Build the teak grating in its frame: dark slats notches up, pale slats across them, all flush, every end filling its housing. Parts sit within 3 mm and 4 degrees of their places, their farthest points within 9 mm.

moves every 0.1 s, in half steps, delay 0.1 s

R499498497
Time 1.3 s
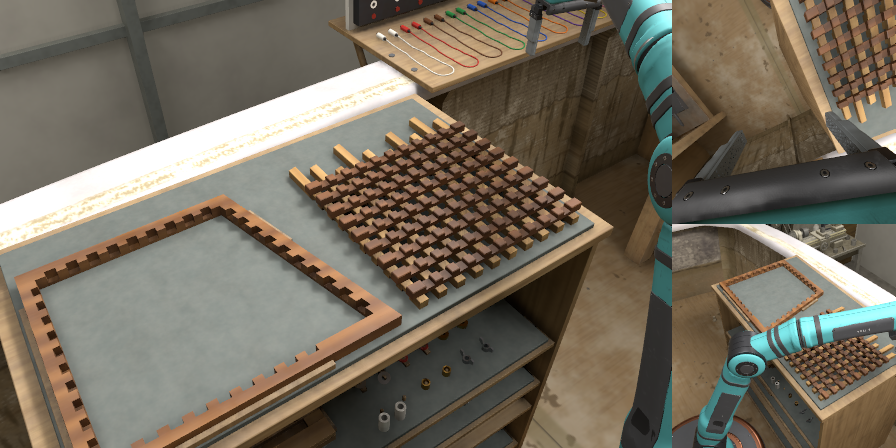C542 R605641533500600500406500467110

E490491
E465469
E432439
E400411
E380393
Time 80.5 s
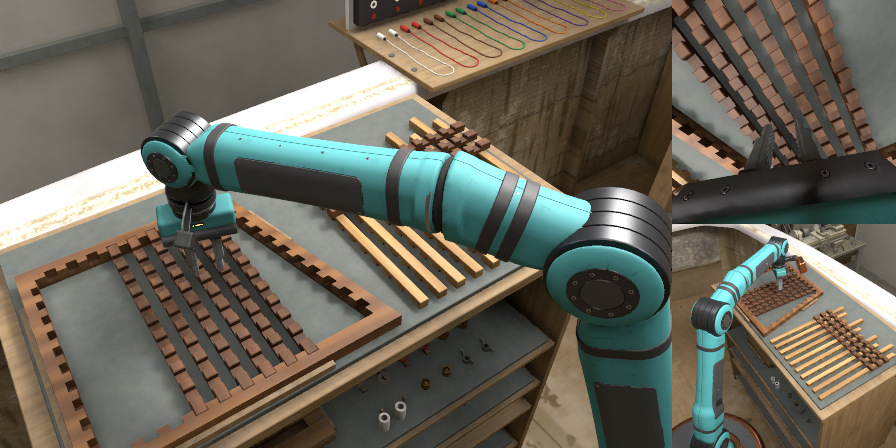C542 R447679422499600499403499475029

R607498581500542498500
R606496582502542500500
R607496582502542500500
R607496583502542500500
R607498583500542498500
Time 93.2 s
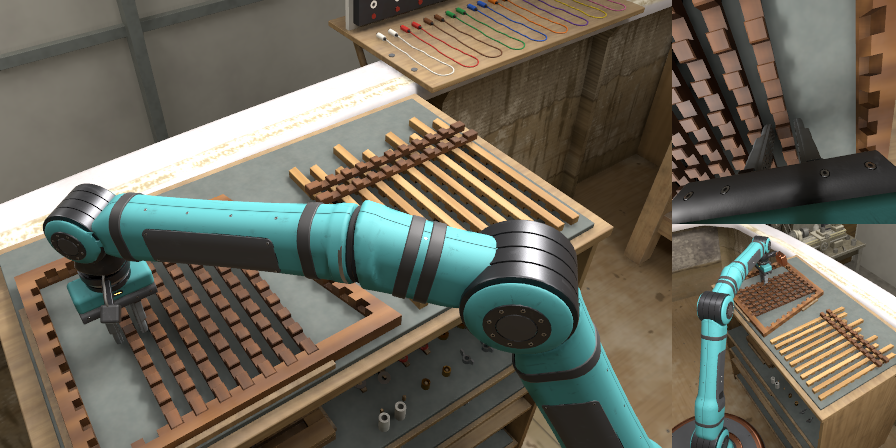C542 R416692398500600500417500445029

R517438511500506500500
R533440527500512500500
R557450549500522500500
R578462567500530500500
R595476580500536500500
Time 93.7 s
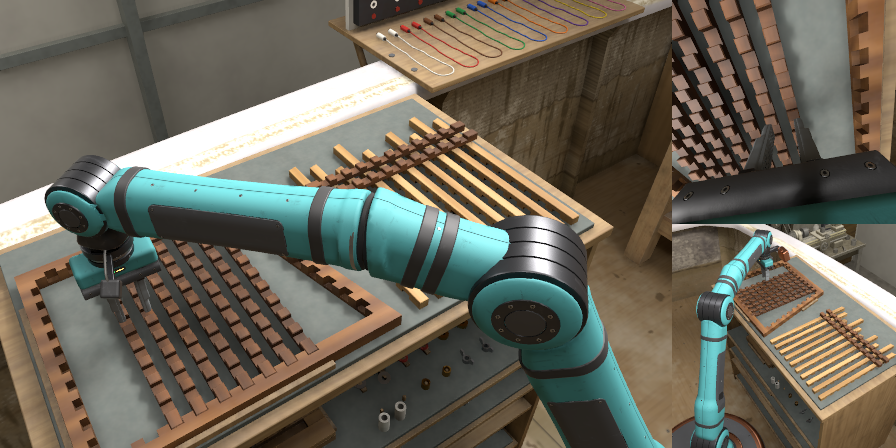C542 R420682402500600500413500450029

R600484585500538500500
R601492587500540500500
R602496588500540500500
R602498588501538498500
R602496589502538499500
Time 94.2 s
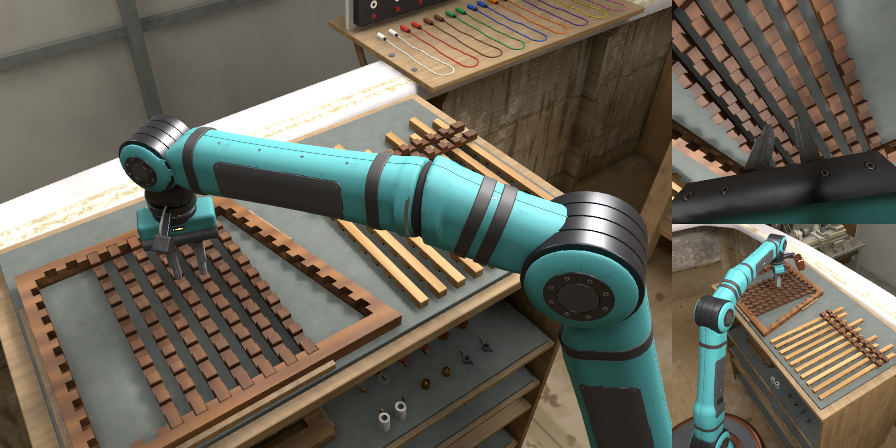C542 R440679420499600499403499476029

R602496588502538498500
R602496588502540500500
R602496587500540500500
R601496589500540500500
R601498589500538500500
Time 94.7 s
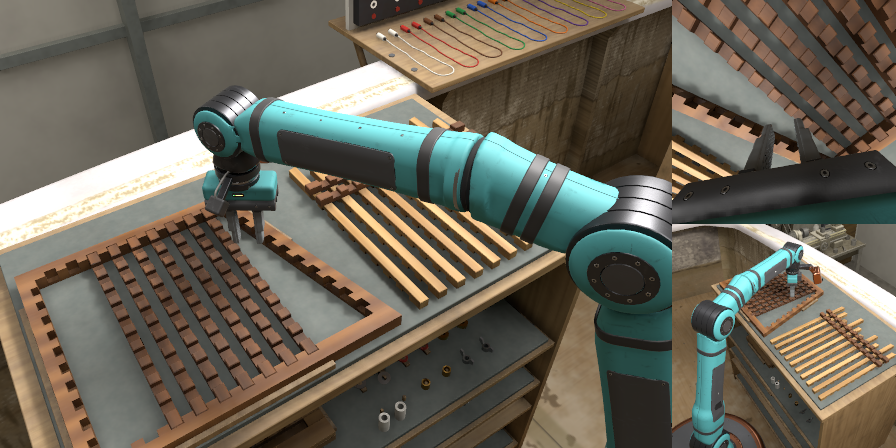C542 R461679439500600500400500505029

R601496589502538500500
R602498588502538498500
R602496587502540498500
R602496587502540499500
R601496587502540499500
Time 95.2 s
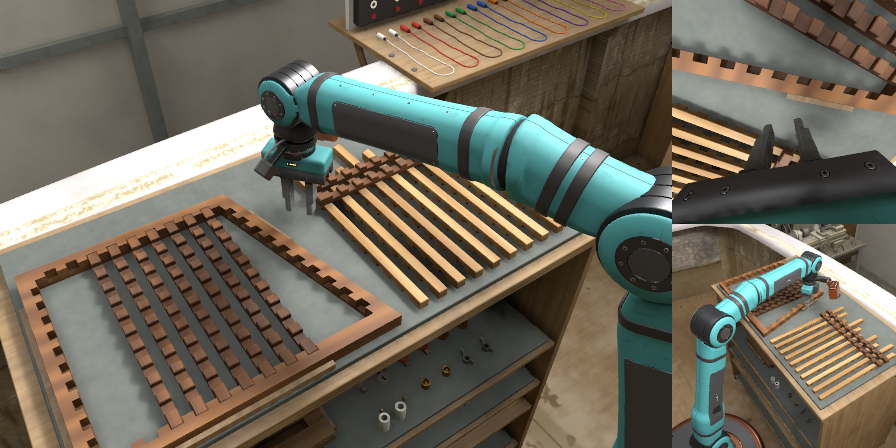C542 R482679458500600500406500534029

R601498588500538500500
R600498589500538500500
R602498589500538500500
R603496588502540499500
R602498589502540499500
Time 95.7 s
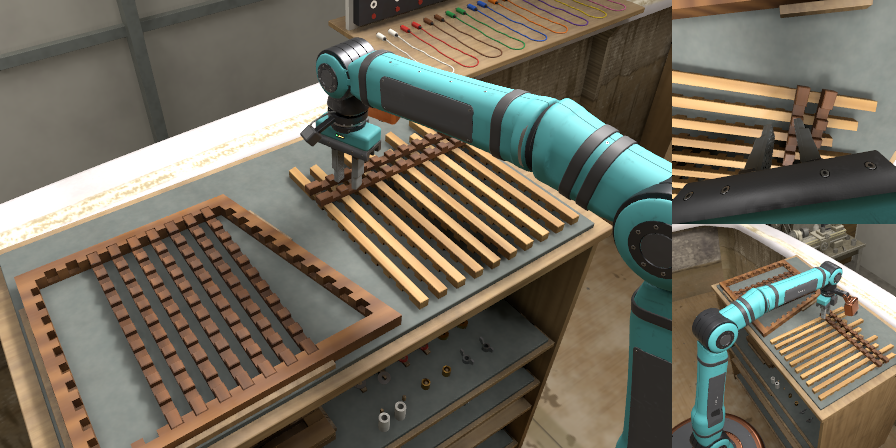C542 R504679477499600499419500559029

R599500587502538499500
R594504582501536499500
R583508573501532499500
R564512554501524498500
R542512535500516500500
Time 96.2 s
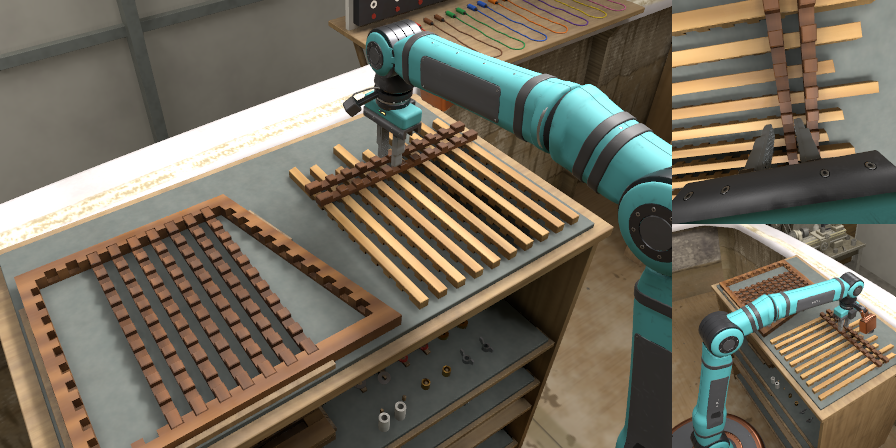C542 R524680495499600500439500579029

R523508516
hold
hold
hold
hold
hold
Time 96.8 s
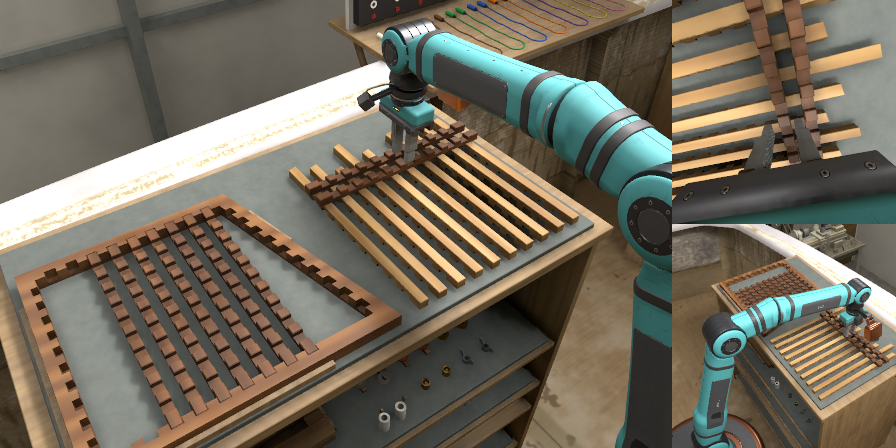C542 R529682500499600500445500583029

hold
R499498497
hold
hold
R501498498
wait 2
R501512498
R501526498
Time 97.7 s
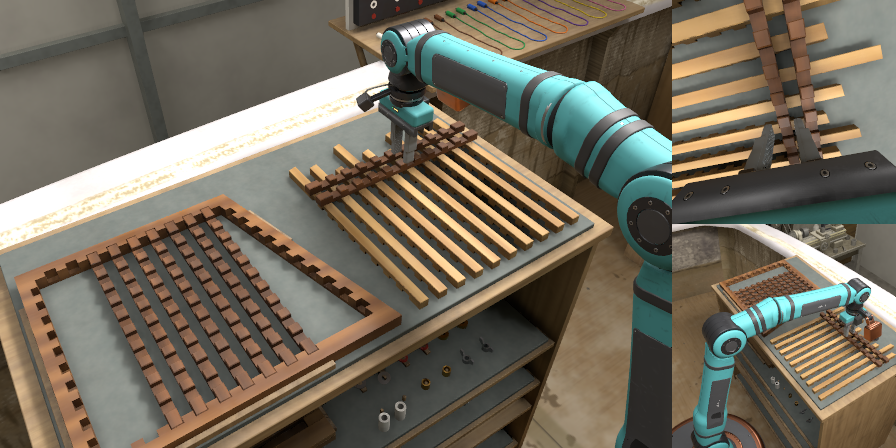C542 R529682500499600500445500583029

R501536498
R501534498
R501524498
hold
hold
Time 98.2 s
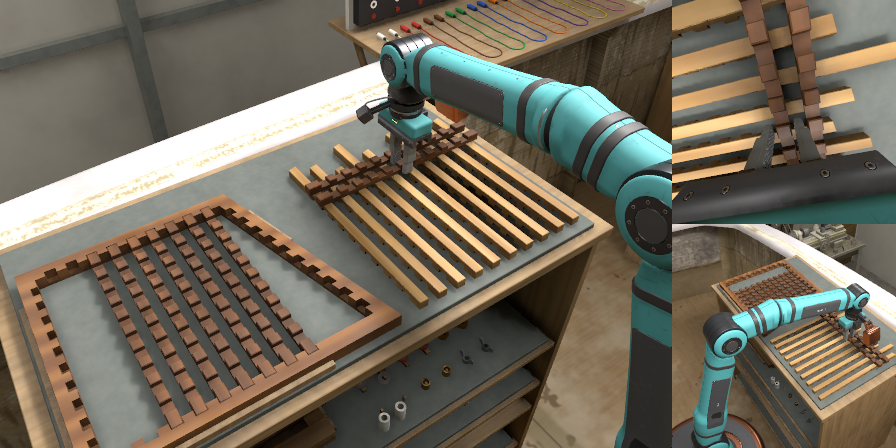C542 R529689500499600500445500583029

hold
R503498499500500500472
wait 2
R501496498
R501494498
R501480498
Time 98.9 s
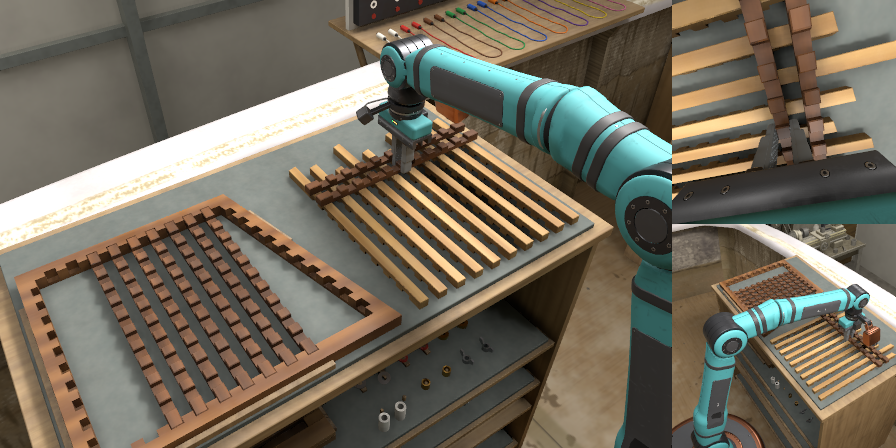C542 R529689500500600500445500583018

R497464493500498500500
R478446478500492500500
R454438457500482500500
R429446434500474500500
R413460419500468500500
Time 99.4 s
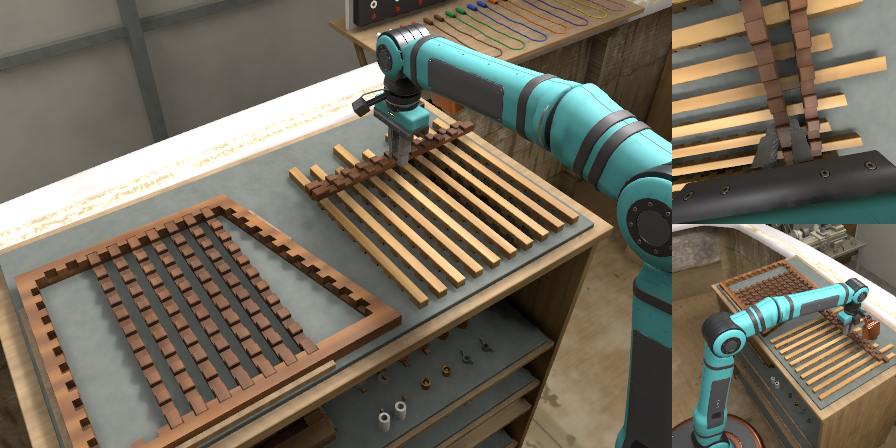C542 R525682497500600500441500581018

R403478410500464500500
R400488407500462500500
R400494408499462501500
R400496407499462501500
R400498408498462501500
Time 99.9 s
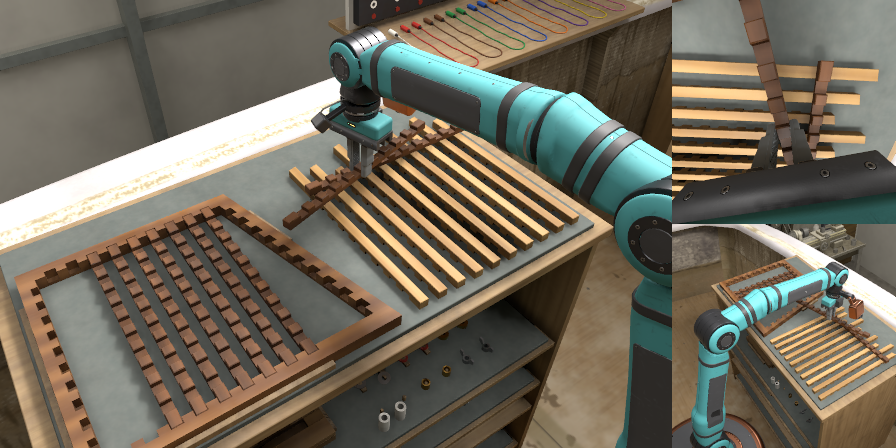C542 R505677479501600500422500563018

R401498406500462500500
R400498407501462502500
R400498407499462503500
R400496409499462503500
R399496408498462501500
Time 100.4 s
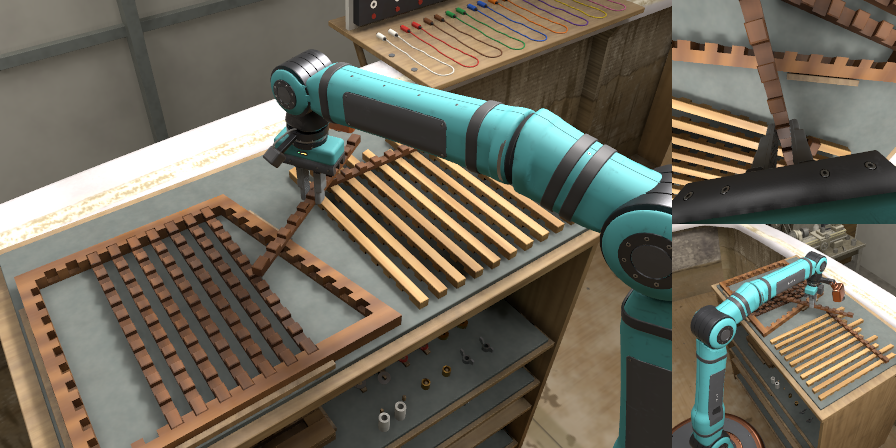C542 R483677459501600501408500538018

R399496406498462501500
R400498406498462501500
R401498408500462502500
R401496407500462502500
R401496406500462502500
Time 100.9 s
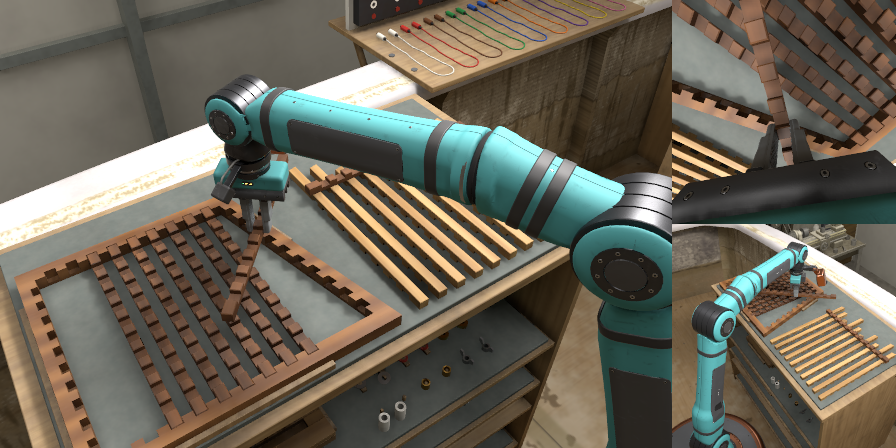C542 R461677440501600500401501511018

R399496407498462500500
R399496407498462500500
R400498407498462502500
R400496407498462502500
R401496407498462502500
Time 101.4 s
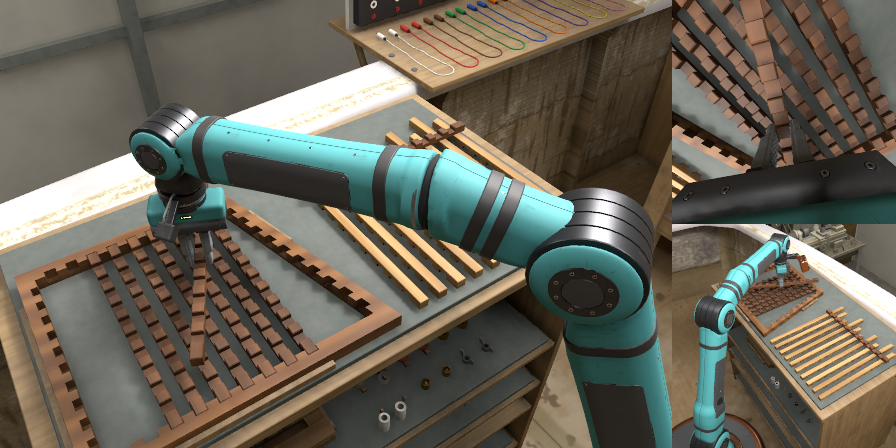C542 R439677420501600500402501482018

R401498408498462500500
R401504407498462499500
R405512410496464501500
R414520417497466501500
R435528438497476501500
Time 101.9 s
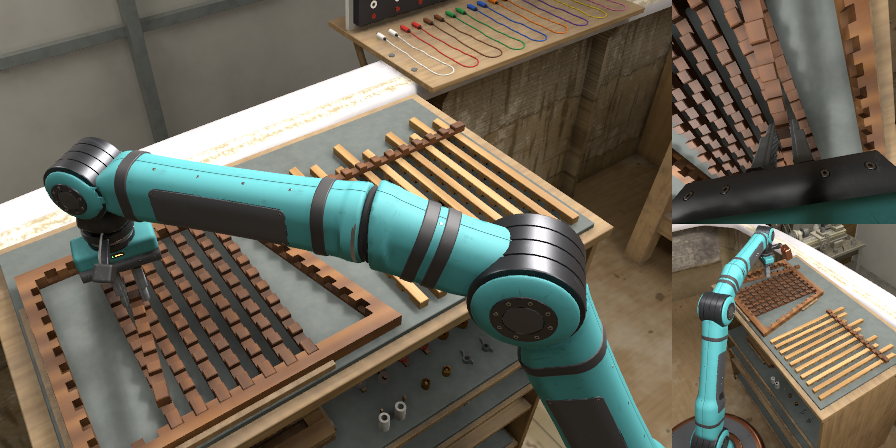C542 R418678400501600499411501455018

R459534459499484502500
R482530480
R494522491
R501510498
R503504499500500500500
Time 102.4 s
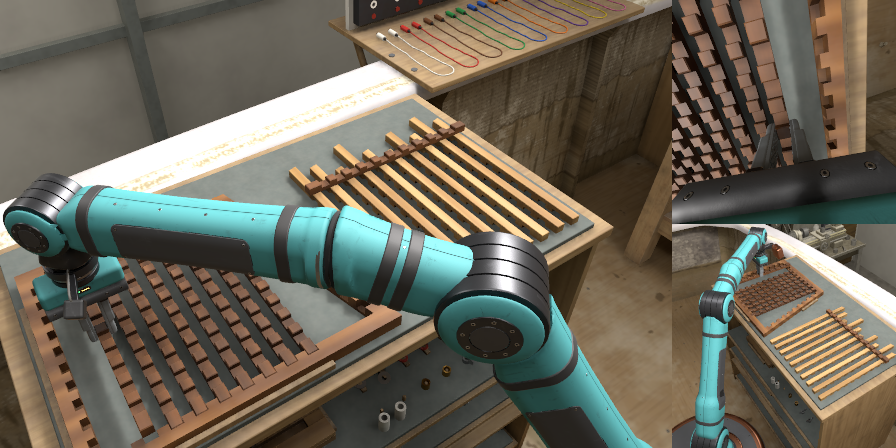C542 R408685392501600498417500445018

R503498499
hold
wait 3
R504496501
hold
hold
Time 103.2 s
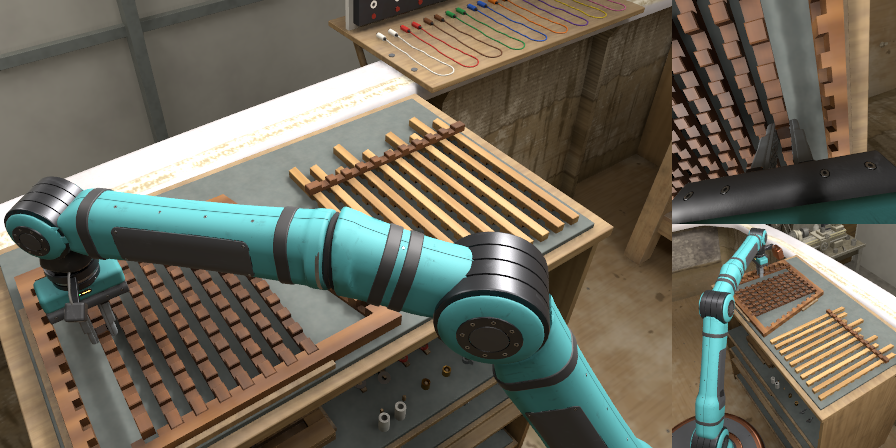C542 R408686392501600498417500445018

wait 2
R501500498
R501504498
R501506498
R503504499
R502502501
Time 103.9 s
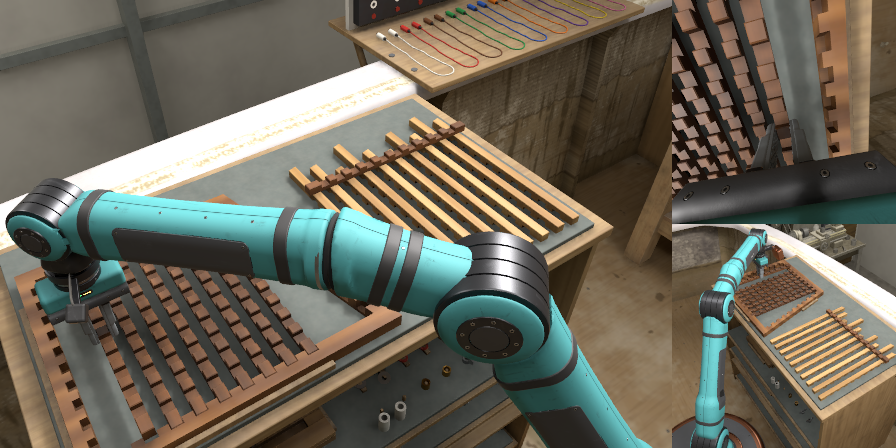C542 R408687392501600498417500445018

R501500503
R501502503502500501500
R501504503503500502500
R503508499
R503510499
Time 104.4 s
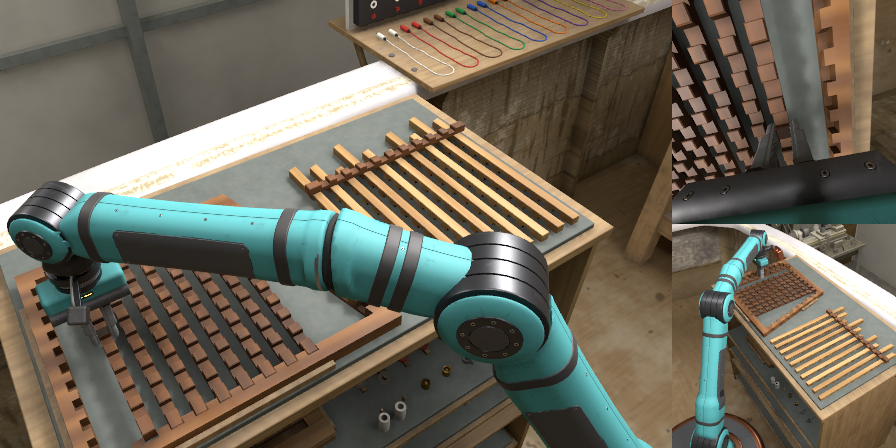C542 R408688393500600499417500445018

R504514498
R501518498
R503522499
R503524499
R503522499
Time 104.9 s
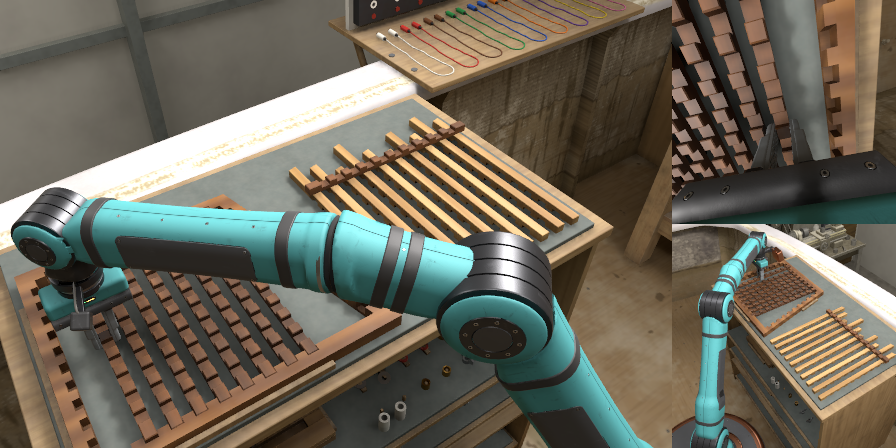C542 R408690392500600500417500445018

R503520499
hold
hold
R503506499
R503502499
hold
hold
R503496499
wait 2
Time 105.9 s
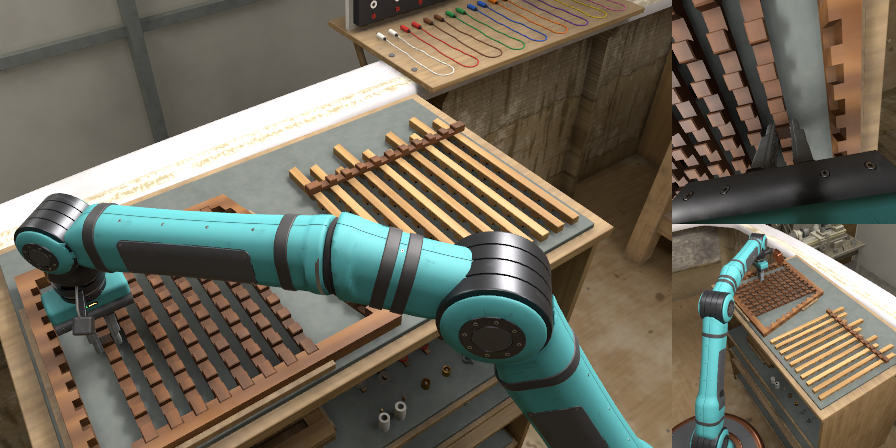C542 R408692392500600500417500445018

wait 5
R503496499500500500511
hold
hold
hold
hold
R502482497
R504460498
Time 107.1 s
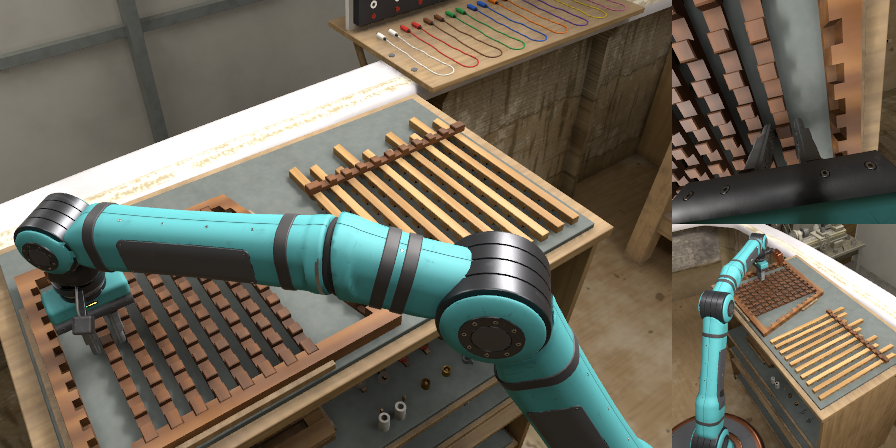C542 R408692393500600500417500445029

R510442507500504500500
R524436521502510501500
R547442545502518501500
R571456567500526500500
R589470586500534500500
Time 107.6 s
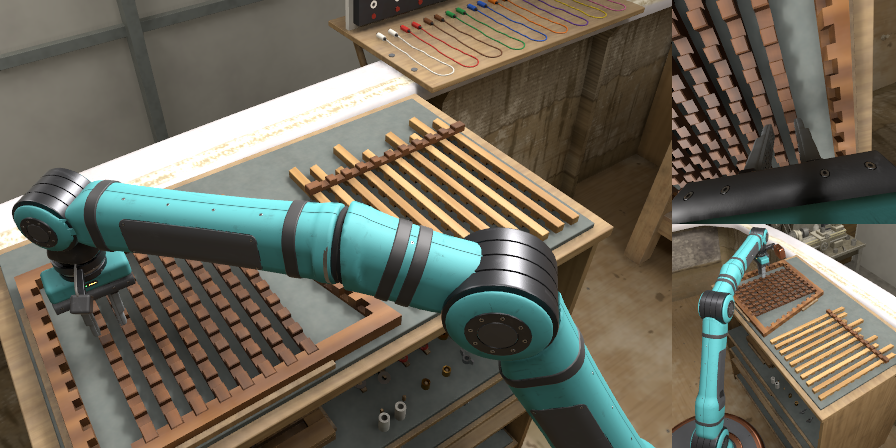C542 R411683396500600500414500449029

R598482596500538500500
R602490597500538500500
R603494598500538500500
R604496599501538498500
R603496600502540499500
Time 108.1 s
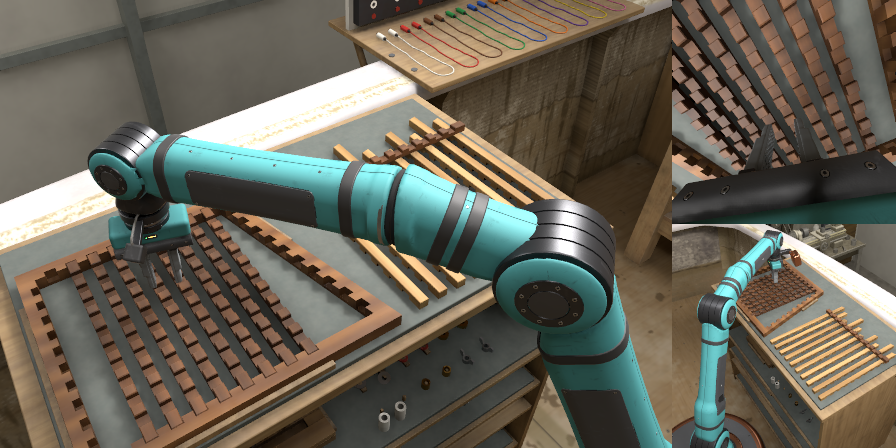C542 R431679415499600499404499473029

R603496600502540498500
R602498599502540500500
R603498598500538500500
R603498600500538500500
R604496600500538498500
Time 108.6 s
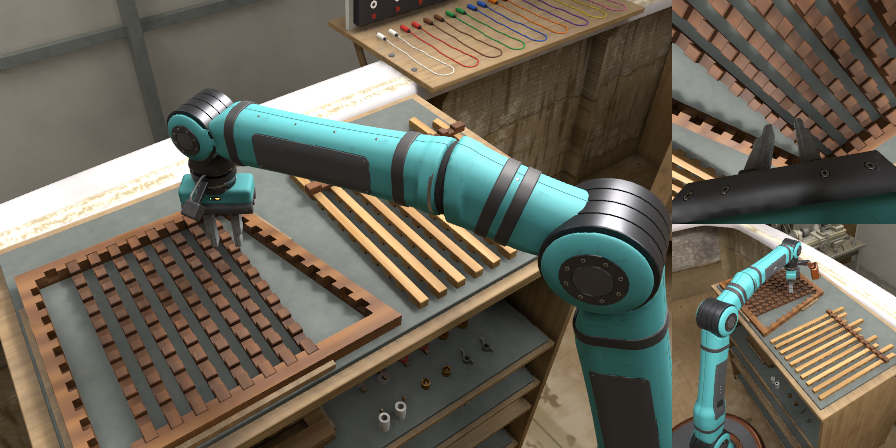C542 R452679437499600500400499502029

R602496600502538498500
R602496599502538500500
R603496598502540500500
R603496597502540500500
R601498600502540499500
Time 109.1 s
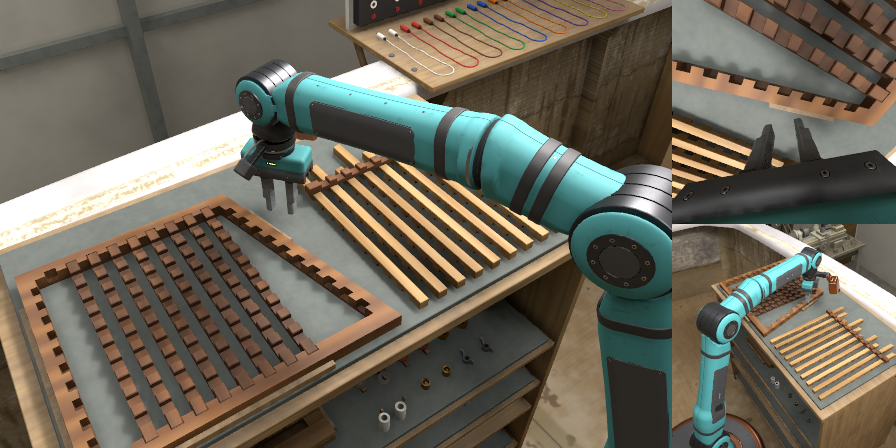C542 R474679458499600500405500531029

R601498600502538499500
R603496600500538500500
R603496599500538500500
R602496599502540499500
R601498598502538499500
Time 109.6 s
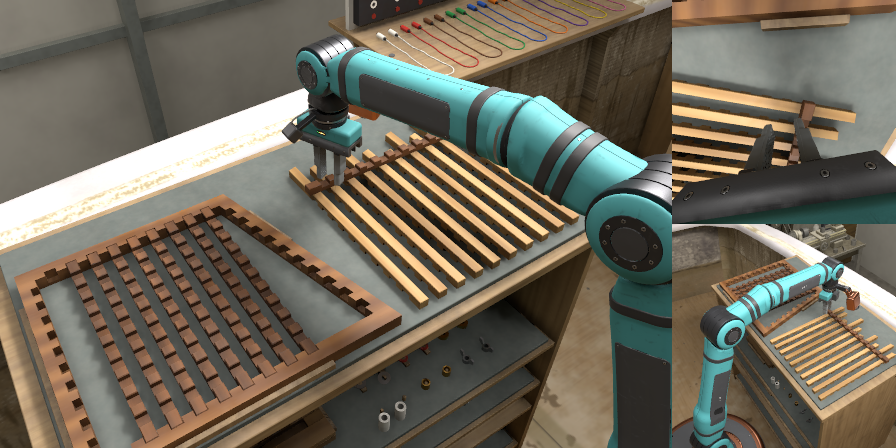C542 R495679480499600499418500557029

R602498598502538499500
R600502596500538500500
R594504590501536499500
R576510574501530499500
R555512553501520498500
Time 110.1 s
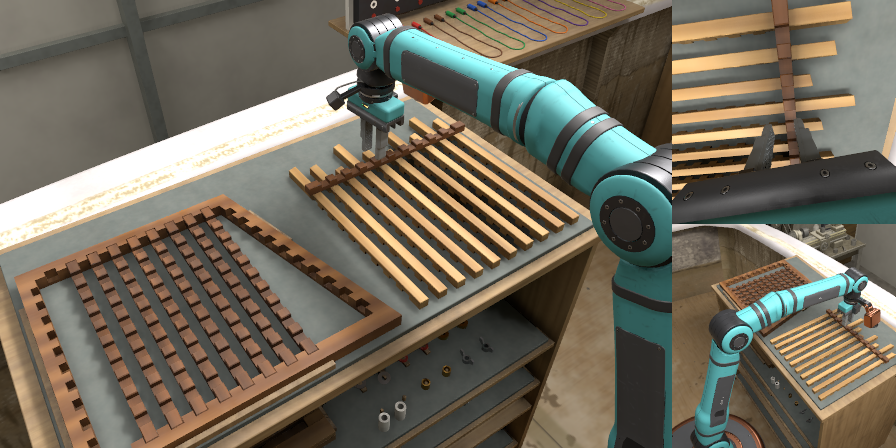C542 R516680501499600500437500578029

R533512529500512500500
hold
R508502503
R503498499
hold
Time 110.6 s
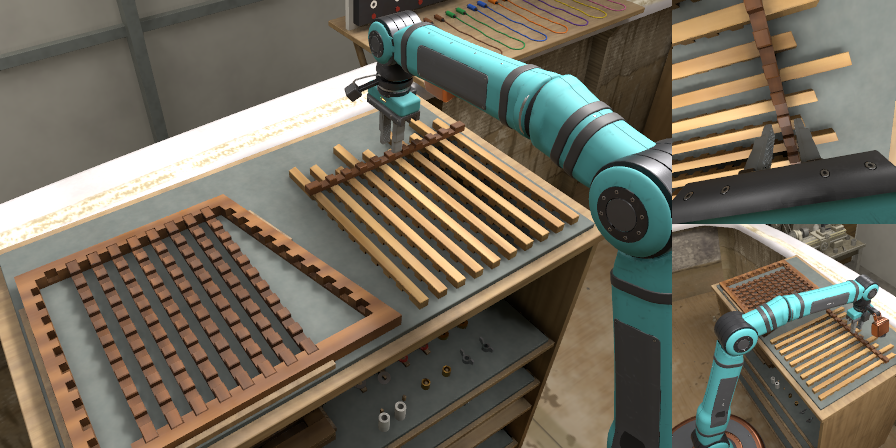C542 R524682508499600500445500584029

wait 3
R499498497
hold
hold
R501498498
hold
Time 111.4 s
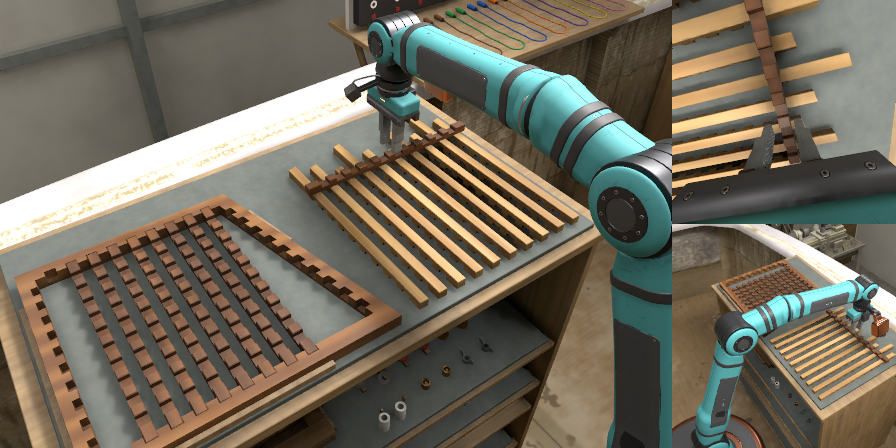C542 R523682508500600500445500583029

hold
R501512498
R501526498
R503536499
R503534499
R503524499
hold
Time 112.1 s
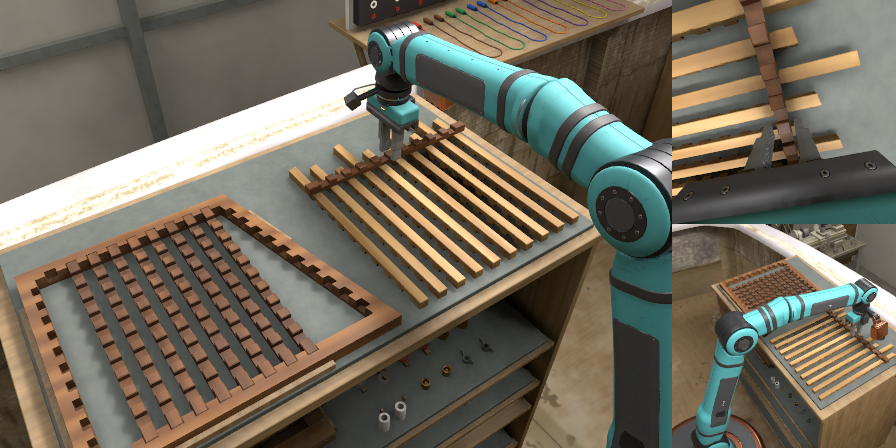C542 R523687508500600500445500583029

hold
hold
R501498498500500500472
hold
hold
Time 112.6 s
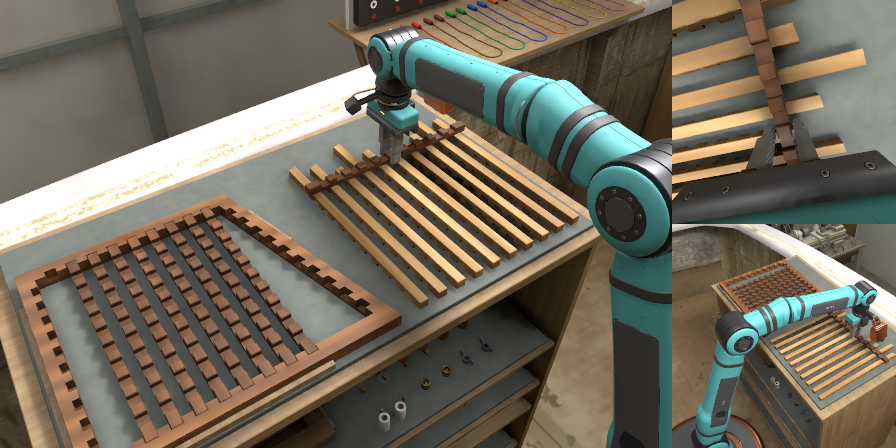C542 R523689508500600500445500583018

hold
R501494498
R501480498
R497464493500498500500
R479446477500492500500
R458438455500484500500
